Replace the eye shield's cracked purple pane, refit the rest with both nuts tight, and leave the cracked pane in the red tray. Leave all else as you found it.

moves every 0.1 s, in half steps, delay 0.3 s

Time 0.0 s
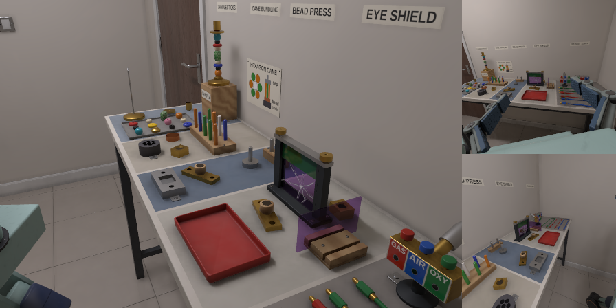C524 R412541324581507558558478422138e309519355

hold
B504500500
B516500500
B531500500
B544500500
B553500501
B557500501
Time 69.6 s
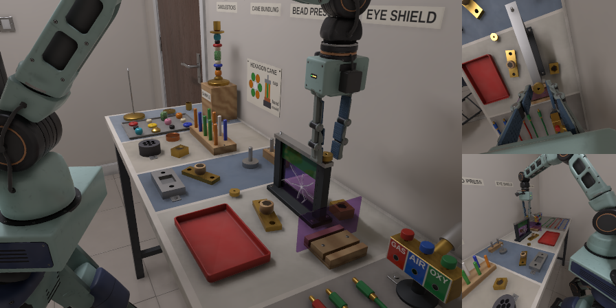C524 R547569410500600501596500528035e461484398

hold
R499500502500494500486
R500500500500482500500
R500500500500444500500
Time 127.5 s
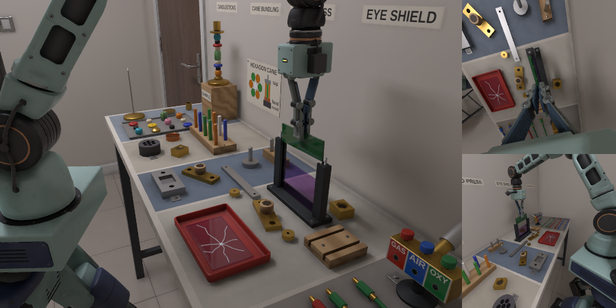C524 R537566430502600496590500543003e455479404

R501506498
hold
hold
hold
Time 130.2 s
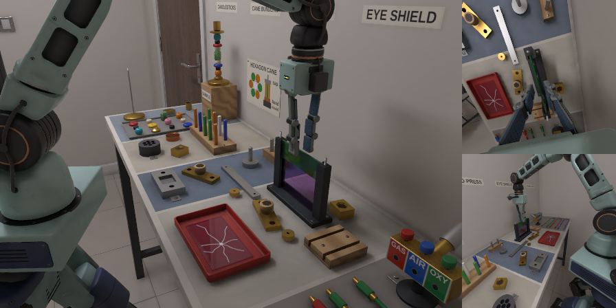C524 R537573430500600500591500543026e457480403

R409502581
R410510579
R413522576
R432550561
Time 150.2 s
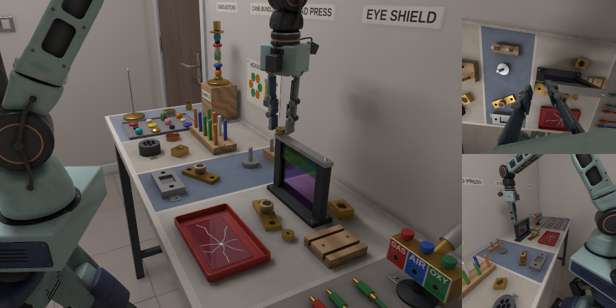C524 R529568448500600500581500441035e449478417

R502500501500382500500
R500502500500380500500
R500502500500382500500
R500502500500380500500
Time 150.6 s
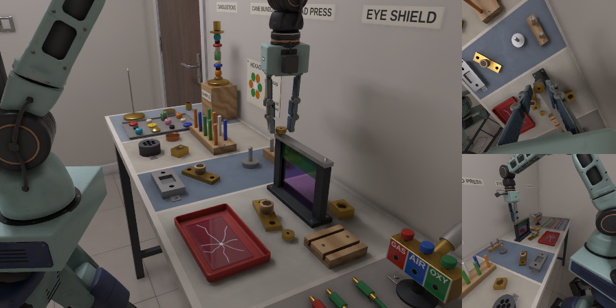C524 R529568448500600500597500526035e451478413

R500500500500380500500
R500500500500380500500
R500500500500380500500e513504474
R500500500500380500500
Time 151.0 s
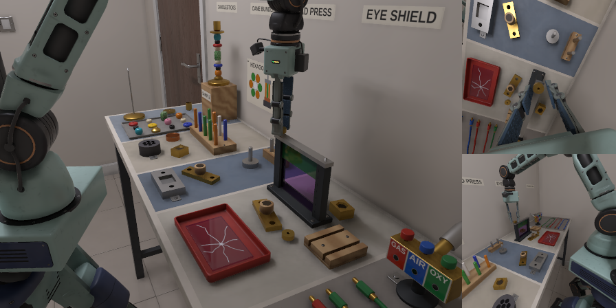C524 R529569448500600500540500592035e453479410

R500500500500380500500
R500502500500380500500
R500502500500382500500
R498500499500382500500
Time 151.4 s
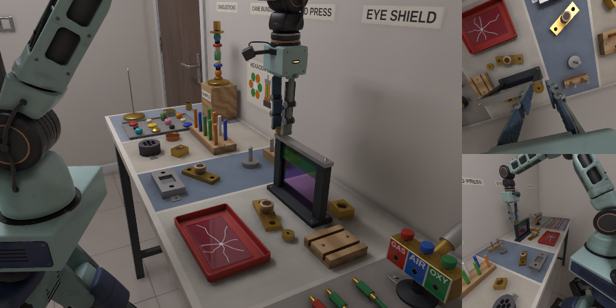C524 R529569448500600500453500588035e455479405

R500500500500380500500
R500502500500382500500
R500502500500380500500e517514473
R500500500500390500487
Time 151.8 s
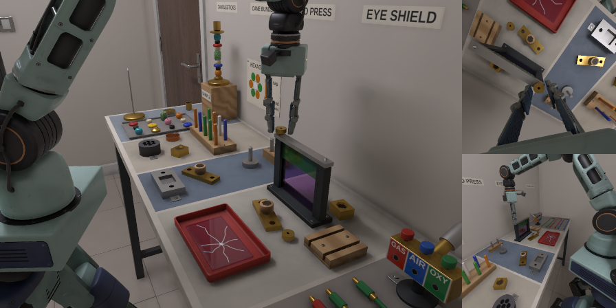C524 R529569448500600500402500518035e458481400

R500500500500436500500
R500500500500490500500
R502500501500552500500
R502500501500598500500
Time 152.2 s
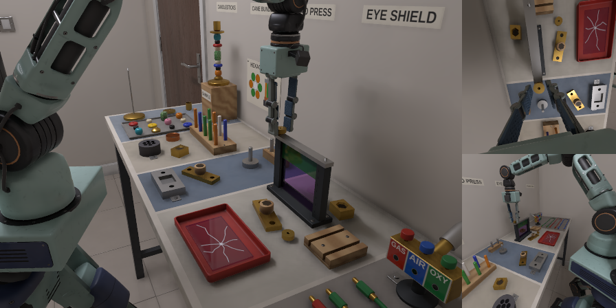C524 R529569448500600500422500437034e461483395

R502500501500616500495
R500500503500620500500
R500500503500620500500
R500500503500620500500
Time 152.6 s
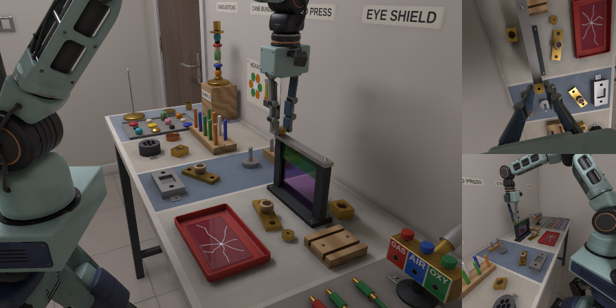C524 R529569448500600500408500461026e460483397

R502500501500618500500
R502500501500620500500
R502500501500620500500e492496517
R500500503500618500500
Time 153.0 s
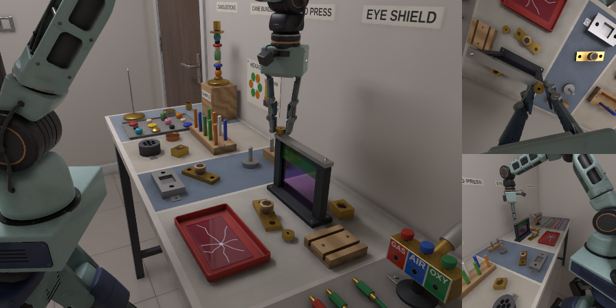C524 R529569448500600500412500548026e457480402

R500500503500620500500
R500500503500618500500
R502500501500620500500
R502500501500620500500
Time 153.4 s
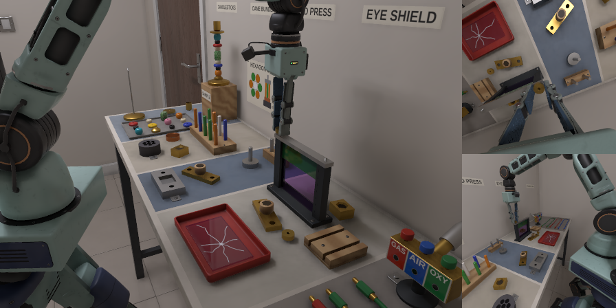C524 R529569448500600500483500599026e455479406

R502500501500620500500
R500500503498620499500
R500500503498620499500
R502500501500620500500
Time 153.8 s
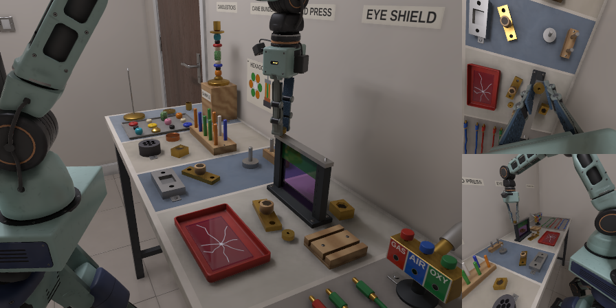C524 R529569448500600500566500575026e452479411

R502500501500620500500
R502500501500618500500
R502500501500620500500e493500512
R502500501501610498510
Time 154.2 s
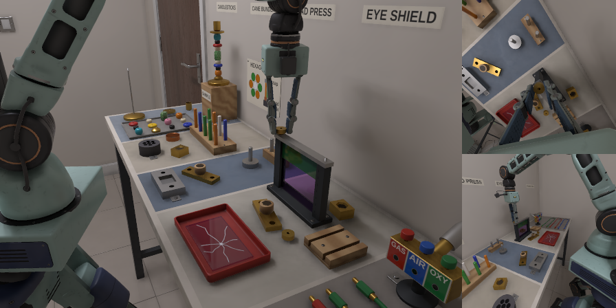C524 R529569448500600500600500495026e450478415

R502500501501564498509
R500500500500510500500
R498500499499450502500
R500500500500402500500
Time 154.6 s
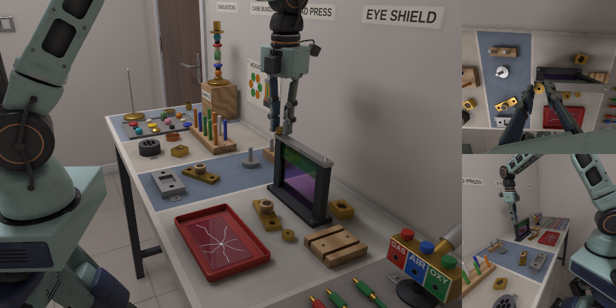C524 R529569448500600500561500420027e449478419

R500500500500382500500
R500500500500382500500
R500500500500382500500
R500502500500380500500
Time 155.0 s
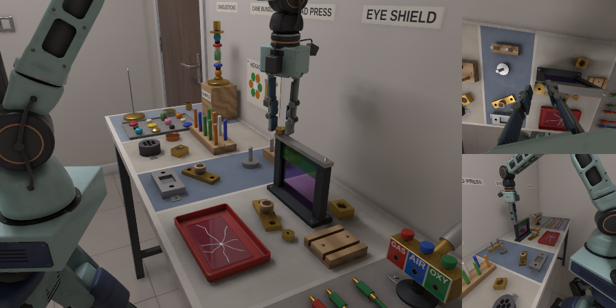C524 R529569448500600500581500441035e450478418

R500502500500380500500
R500500500500380500500
R500500500500382500500
R500500500500380500500
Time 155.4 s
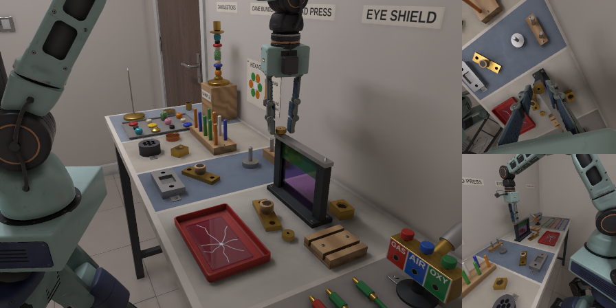C524 R529569448500600500597500526035e451478414

R500500500500380500500e513504474
R500500500500380500500
R501500498500380500500
R500500500500382500500
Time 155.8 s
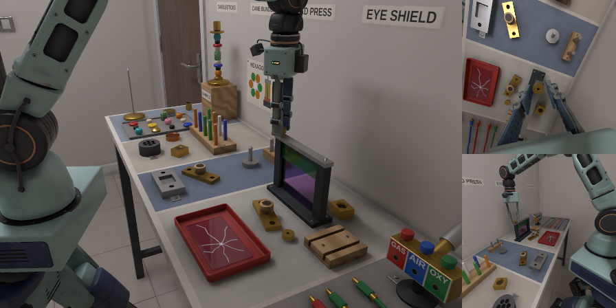C524 R529569448500600500540500592035e453479410

R500500500500382500500
R498502499500382500500
R500502500500380500500
R500500500500380500500
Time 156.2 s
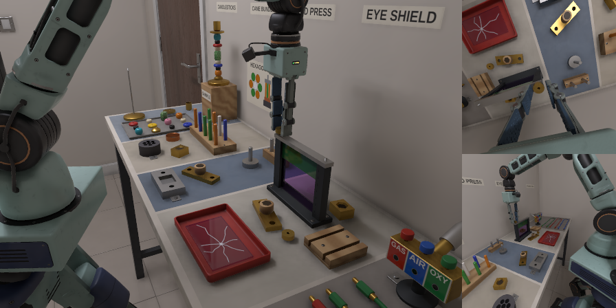C524 R529569448500600500453500588035e455480405

R500498500500380500500
R500500500500382500500
R500502500500380500500e520514472
R500500500500390500500
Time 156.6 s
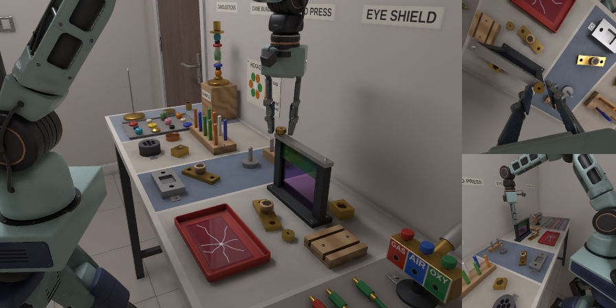C524 R529569448500600500402500518035e458481400

R500500500500430500500
hold
hold
R500500500500500500500
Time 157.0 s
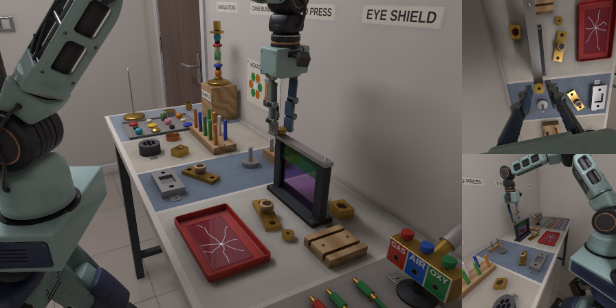C524 R529569448500600500423500437035e461483395

hold
R500500500
R500500500500502500487
R500500500500506500500
R500500500500516500500
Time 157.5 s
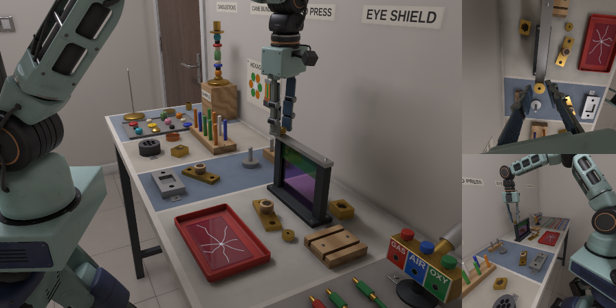C524 R529569448500600500430500428035e462484395

R500500500500556500500
R502500501500596500500
R502500501500616500500
R502500501500618500495
